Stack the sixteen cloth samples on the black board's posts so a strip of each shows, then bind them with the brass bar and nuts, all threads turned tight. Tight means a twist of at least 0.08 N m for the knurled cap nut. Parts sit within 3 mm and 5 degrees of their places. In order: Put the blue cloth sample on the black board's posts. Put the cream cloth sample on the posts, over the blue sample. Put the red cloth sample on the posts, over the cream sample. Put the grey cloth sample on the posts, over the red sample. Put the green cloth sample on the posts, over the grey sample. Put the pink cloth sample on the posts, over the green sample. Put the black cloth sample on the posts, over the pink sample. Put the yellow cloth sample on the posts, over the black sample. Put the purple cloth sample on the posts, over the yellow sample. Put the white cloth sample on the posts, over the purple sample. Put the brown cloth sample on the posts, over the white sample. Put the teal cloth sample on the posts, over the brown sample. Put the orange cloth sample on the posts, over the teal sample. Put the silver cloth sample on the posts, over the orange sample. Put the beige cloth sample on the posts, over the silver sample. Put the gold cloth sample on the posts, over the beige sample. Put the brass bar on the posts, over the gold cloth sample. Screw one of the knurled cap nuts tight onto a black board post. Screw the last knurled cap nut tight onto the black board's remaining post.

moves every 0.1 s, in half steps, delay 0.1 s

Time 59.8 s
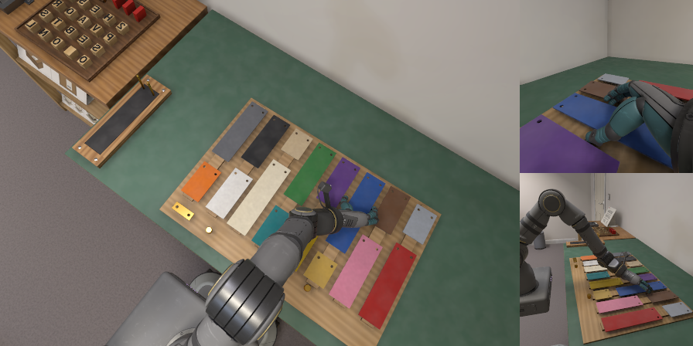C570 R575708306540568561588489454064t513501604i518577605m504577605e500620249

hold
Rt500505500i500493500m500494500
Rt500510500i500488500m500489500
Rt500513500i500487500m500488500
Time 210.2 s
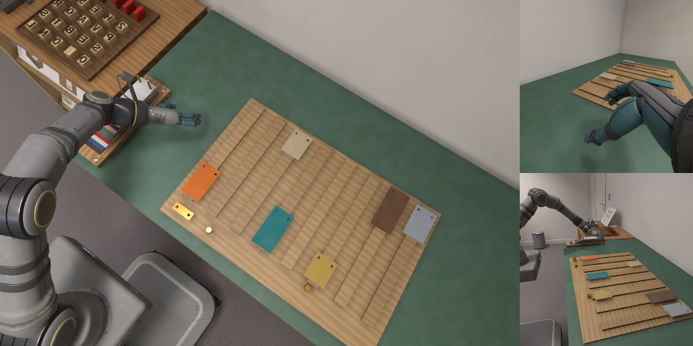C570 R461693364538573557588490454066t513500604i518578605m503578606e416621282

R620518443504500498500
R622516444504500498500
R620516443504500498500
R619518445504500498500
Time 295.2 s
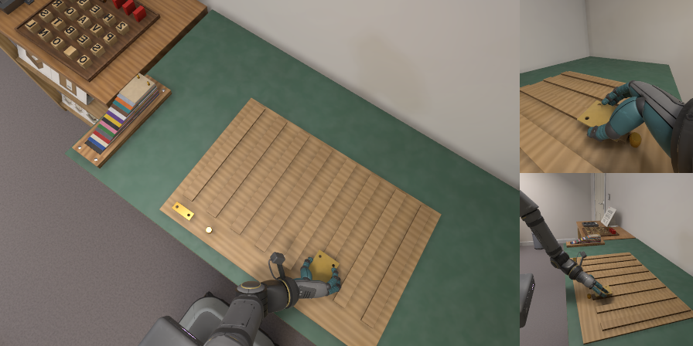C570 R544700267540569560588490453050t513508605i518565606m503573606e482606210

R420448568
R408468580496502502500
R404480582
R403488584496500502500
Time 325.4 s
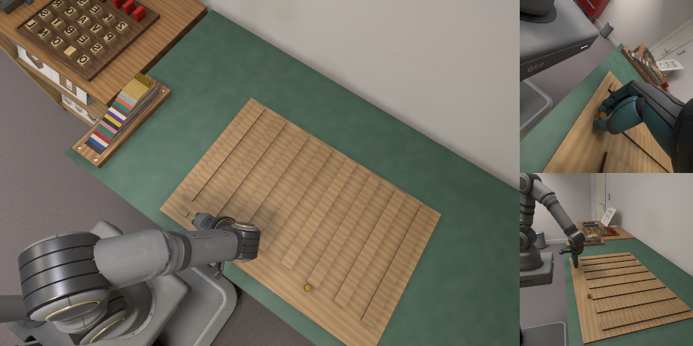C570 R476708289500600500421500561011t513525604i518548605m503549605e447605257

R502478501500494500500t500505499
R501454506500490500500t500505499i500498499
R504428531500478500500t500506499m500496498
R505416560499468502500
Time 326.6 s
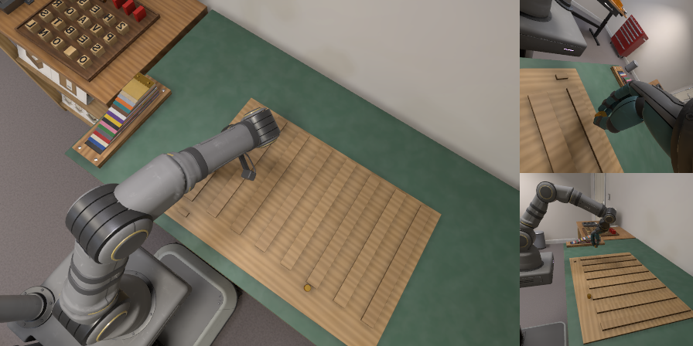C570 R480687329499600499401499512010t513527604i517548605m504549606e454614275

R511488622503462499500
R508496601503470499500
R506500563501482498500
hold
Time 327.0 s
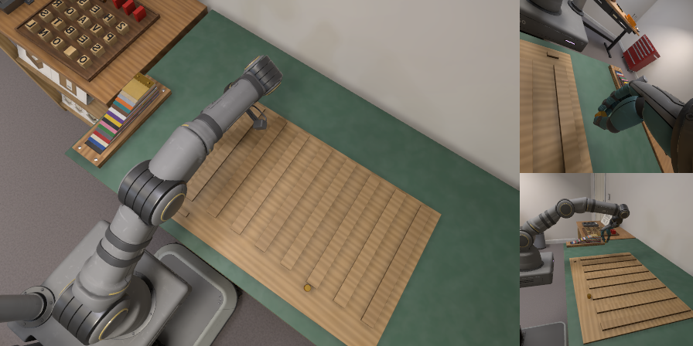C570 R482685351500600500401500488010t513527604i517548605m504549606e463637294

hold
R503500499502500501500t499505499i500499500
Rm500495498
hold
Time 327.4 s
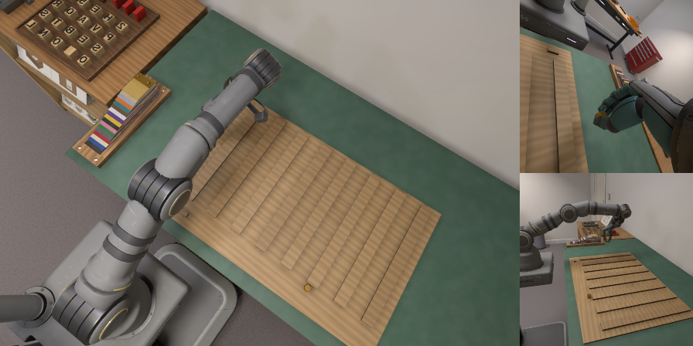C570 R482685352500600500401500487010t513526605i517549605m504549606e463638294

R500498500 B500501500
B500506500
B500517500
B500530500
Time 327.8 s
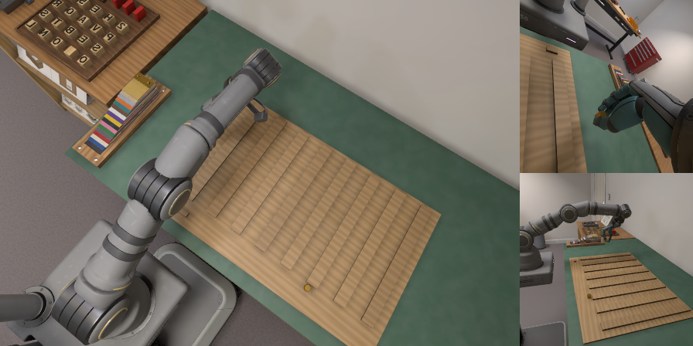C570 R481685353499600500401499487011t513526605i518549605m503549605e463639295

R496500502 B500542500
B500551500
B500559500
B499564500
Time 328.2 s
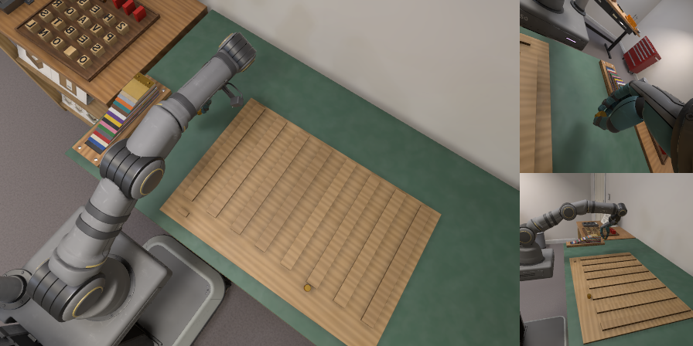C570 R466685364499600500401499487011t513526605i518549605m503549605e450639304

B499567500
B499568500
B500566500
B500561500
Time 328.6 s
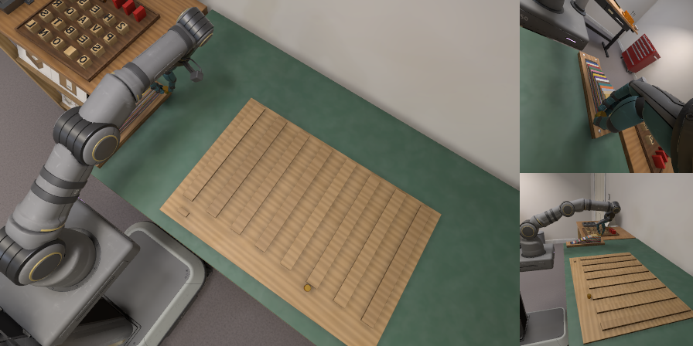C570 R440685382500600500401500487011t513526605i518549605m503549605e422639324

B500553500
B500544500
B500533500
B500521500
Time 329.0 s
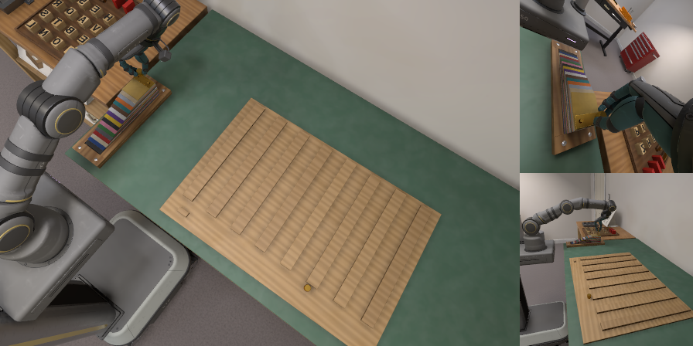C570 R426685392500600500401500487011t513526605i518549605m503549605e409639333

hold
hold
hold
hold
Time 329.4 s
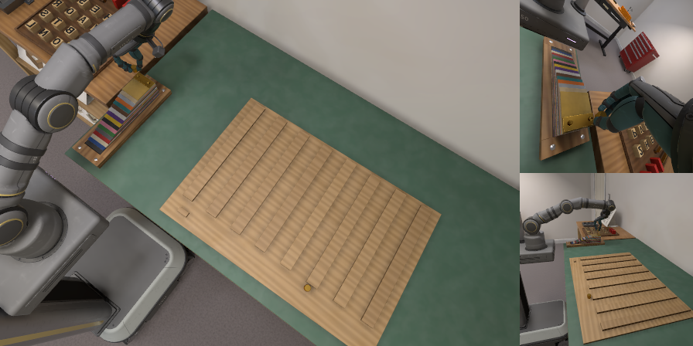C570 R424685394500600500401500488011t513526605i518549605m503549605e405639336

R500500500
R503500495
R505500492
R504504493
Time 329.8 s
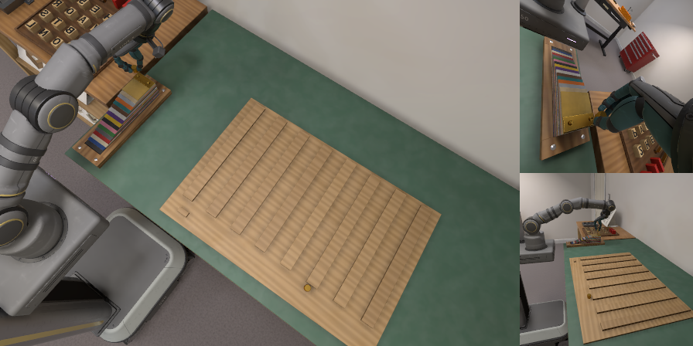C570 R424685393500600500401500487011t513526605i518549605m503549605e405638336

R502510497
R501514498
R501516498
R501514498
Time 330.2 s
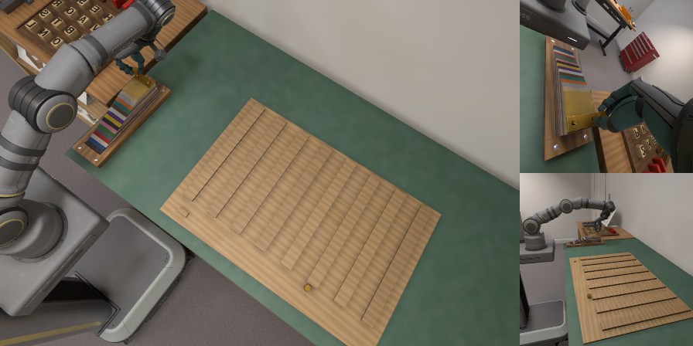C570 R424687393499600500401499487011t513526605i518549605m503549605e405638336

R501510498
R500506500
hold
hold
hold
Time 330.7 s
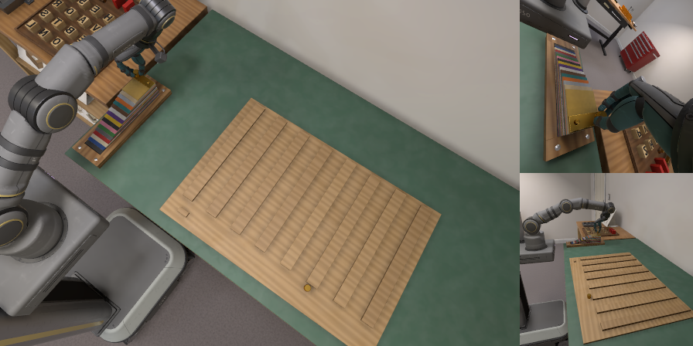C570 R424689393500600500401500487010t513526605i518549605m503549606e405638336

R501500498500544500500t499509497i500497499m500494497
R500500500500588500500t499511497i500496498
R498500499500620500500t499509497
R498500499500628500500t500509497
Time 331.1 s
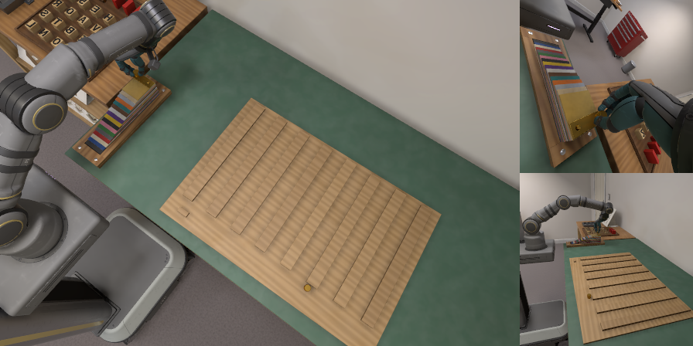C570 R424689393500600500404500527009t513527604i518548605m503549605e402627329

R500500500500630500500t500510497m501494497
R500500500500630500500
R500500500500630500500
R500500500500630500500
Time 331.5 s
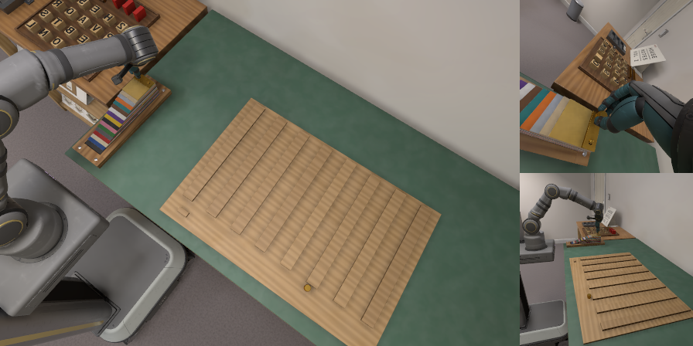C570 R423689393500600500443500582009t512527604i518548605m503549605e395615320

R500500500500626500500
R501500498500620500500
R501500498500612500500
R500500500500602500500t501508498m500491497e435492502
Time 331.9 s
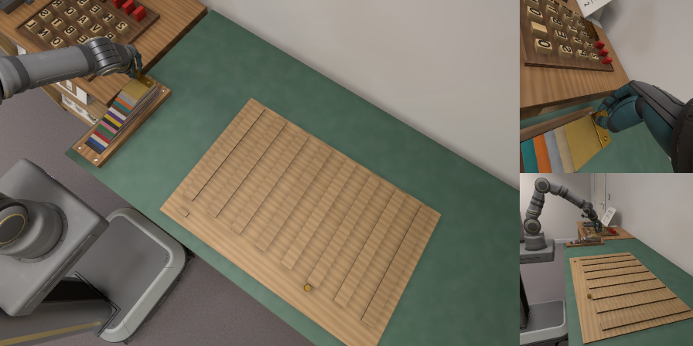C570 R423689394500600499524501597009t512529604i518550605m503551605e381606310

R499502502500596500500
R501502503500598500500
R502502501499606497500
R503500502498616496500e383554578
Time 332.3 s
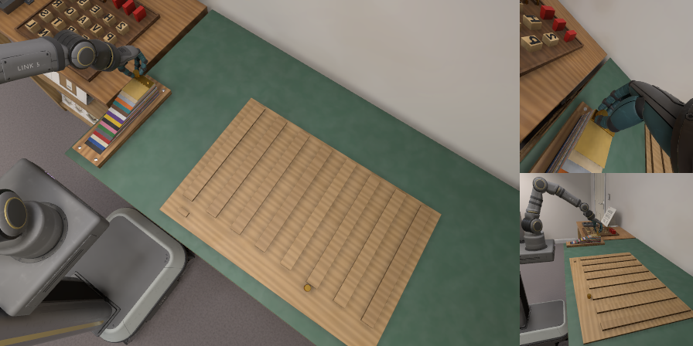C570 R424689394498600500575502567009t513529604i518550605m502549605e368608315

R503498502498624496500
R503496502498628496500
R503498499498630496500
R503498499498630496500
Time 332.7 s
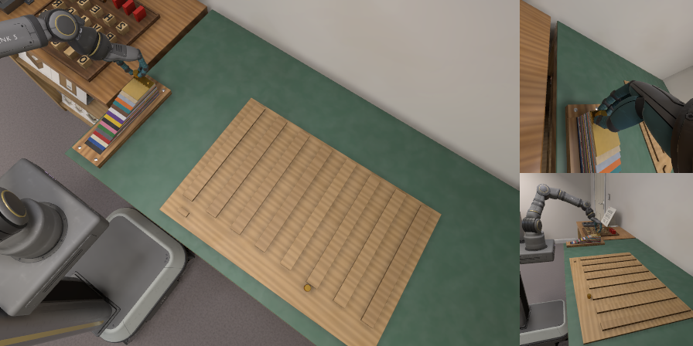C570 R424689394499600500600501497009t514528604i518549605m503548606e353622331

R503498499499628497500
R503500499500628500500
R503500499500628500500
R501500498499598502500
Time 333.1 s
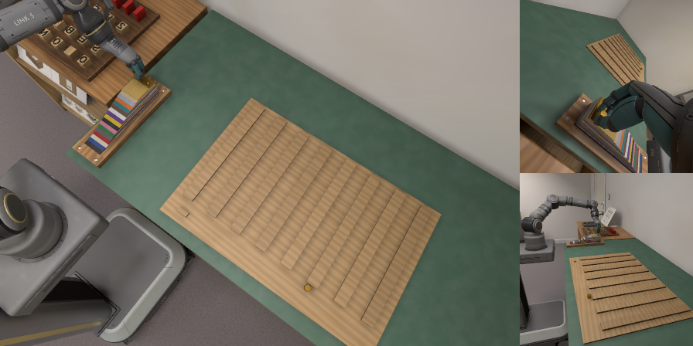C570 R424689394500600501575500434009t513528604i518549605m502548606e357634343

R501500498497554501500
R501498498499518502500
hold
Rt499506498i499497500m501494497
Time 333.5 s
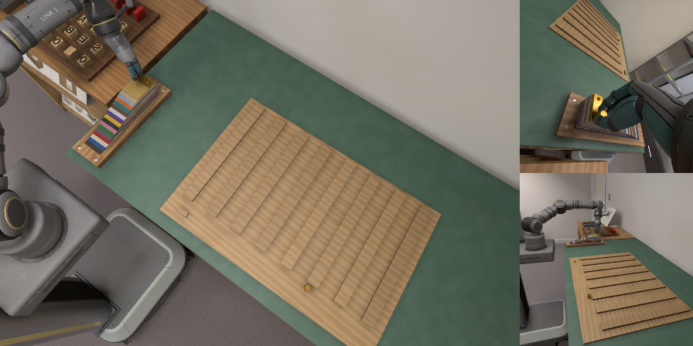C570 R424689394500600500549500413009t513528604i518549605m502548606e368642349

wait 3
Ri500498499
R501498498
hold
hold
R501498498500506500500t499504499m501496498
R501498498500504500500t500501500i500499500m500499500
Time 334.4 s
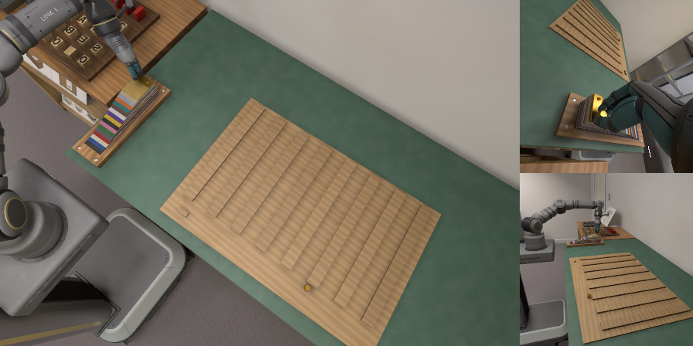C570 R424689394500600500549500413010t513527604i518549605m503548606e368642349

R500498500500468500500t500499500i500501500m500501500
R500498500500420500500t500499500i500502500m500501500
R498498499500386500500t500498500i500503500m500502500e400428445
R498498499500372500500t500497500i500503500m500502499
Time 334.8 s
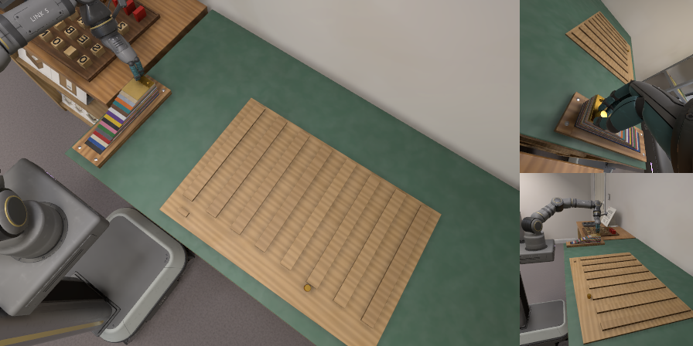C570 R424689394500600500569500428013t513525605i518550605m503551606e364639347

R498498499500370500500t500495500i500506500m500507499
R498500499501368498500t500497500
R498500499501370498500t500499500m501504500
R497502498501370498500i500501500
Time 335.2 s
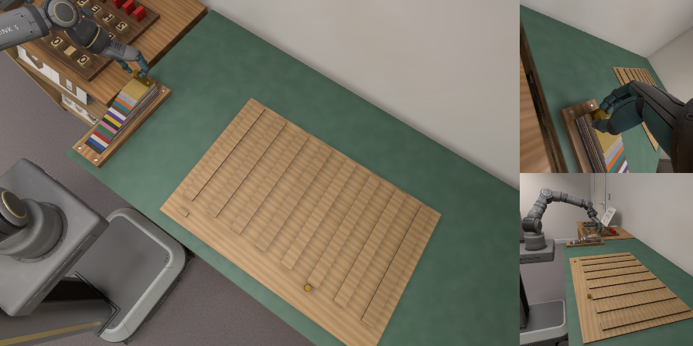C570 R424689394499600500600501498023t513521605i518556605m503557605e352624333

R498502496500374500500
R498502496500378500500
R499498497502386501500
R501494498503396499500
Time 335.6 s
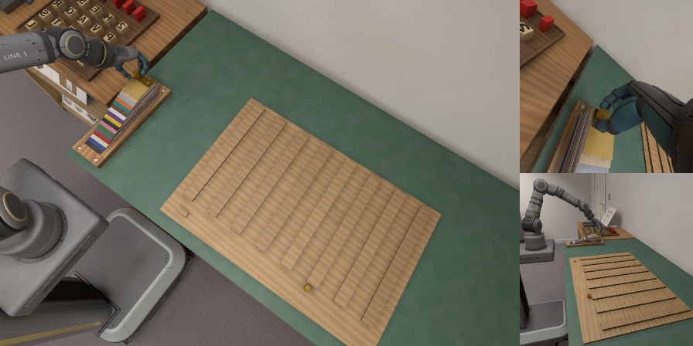C570 R423690394499600498574502567023t513522605i518557605m504557605e364609318

R504492498503404499500
R504492498503402499500
R503494499502396501500
R502494501503388502500
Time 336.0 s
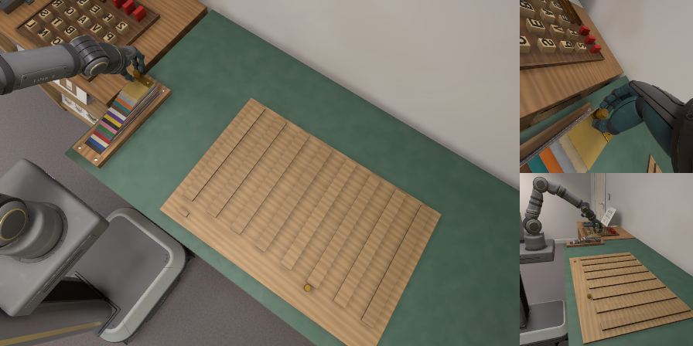C570 R423689393501600498516502599023t513522605i518557605m504557605e382607310

R502496501502378504500
R503496499502372504500e566546553
R506498499502370504500
R504500498501370503500
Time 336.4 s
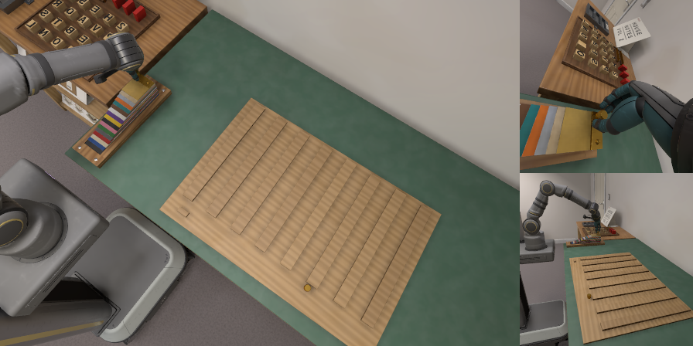C570 R423689393501600499453501588023t513522605i518557605m504557605e390611315

R504500498501370503500
R504500498499370502500
R506500499499372502500
R506500499499398502500
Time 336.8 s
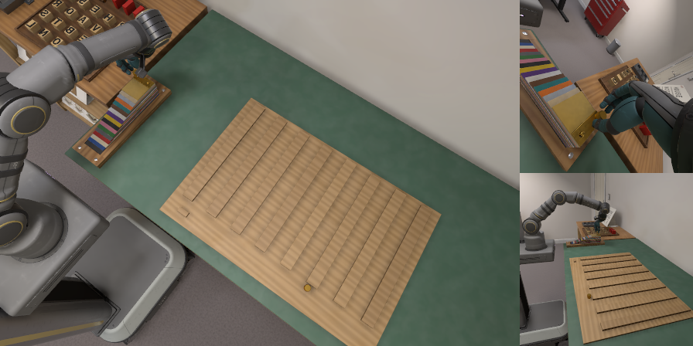C570 R424688393501600500404500528023t513522605i518557605m504557605e402624326

R503502499499442502500
R501500498500478500500
R501500498
hold
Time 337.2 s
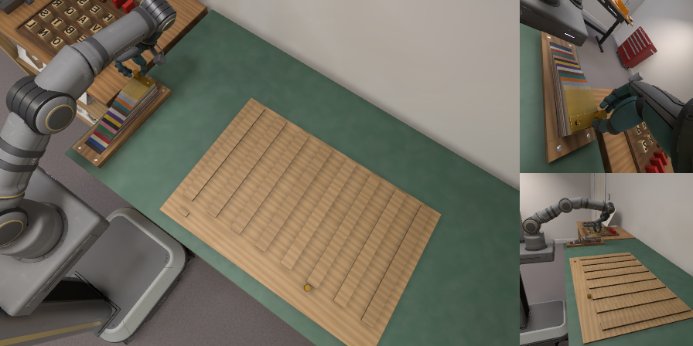C570 R424689393500600500400500492023t513522605i518557605m504557605e405636334

hold
R500500500500494500500t500504500i500497500m500497500
R500498500500490500500t500506500i500495500m500495500
R500498500500490500500i500495500m500495500
Rt500505500i500495500m500495500
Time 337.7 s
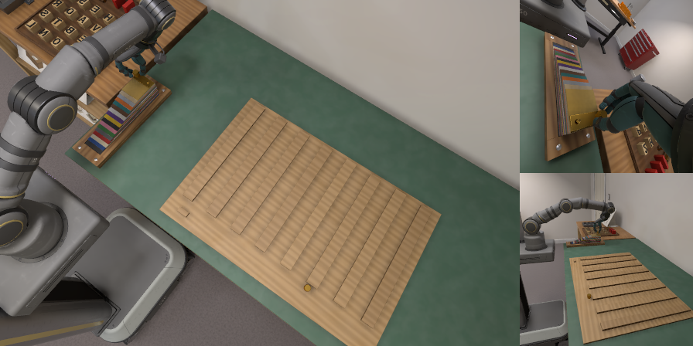C570 R424689393500600500401500489016t513526605i518553605m504553605e406637335

Rt500505500i500495500m500495500
R501500498500508500500t499500500i500494500m500500499
R500500500500544500500t500504499i500498499m500498499
R500500500500586500500t500508497i499497498m500497498
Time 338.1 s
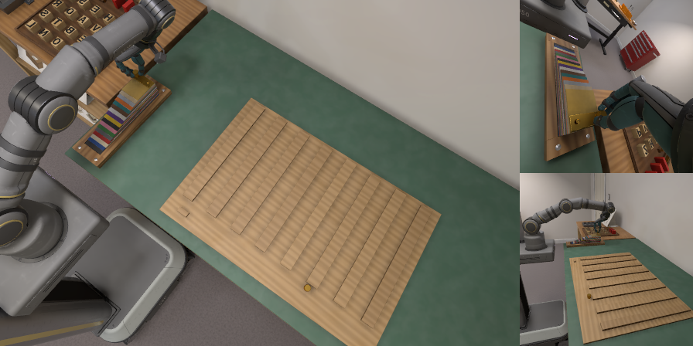C570 R424689393500600500400500490012t513527605i518549606m504552606e405637335

R500500500500616500500t501512496i499496497e466400434
R498498499500626500500t501508497i499496498
R499498502502628501500t501509497i500495498m500496499
R499498502502630501500t501510497i500494498
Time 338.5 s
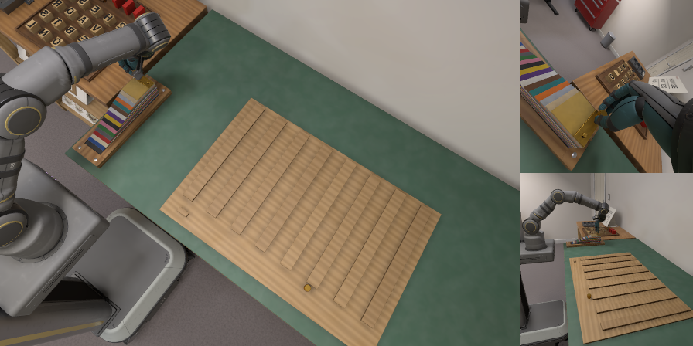C570 R424689393500600500416501554010t513529604i518550605m503551605e401622325

R500498500502630501500
R500498500500628500500i499494498
R502498501500624500500
R502500501498620499500t501510497
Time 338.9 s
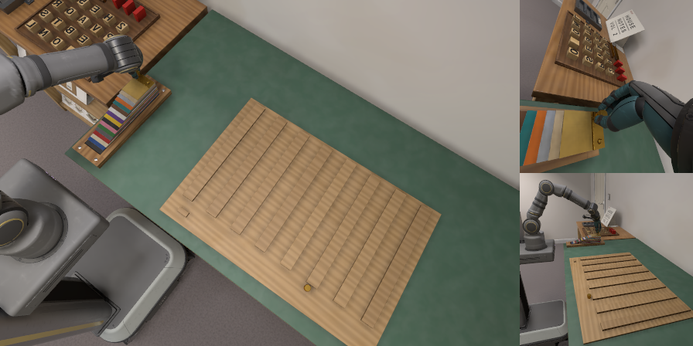C570 R423689393500600500479500598009t513529604i518550605m503551606e389610314

R502500501500612500500
R502500501501600498500
R502500501501592498500m501495498
R503500502498594499500e417512538
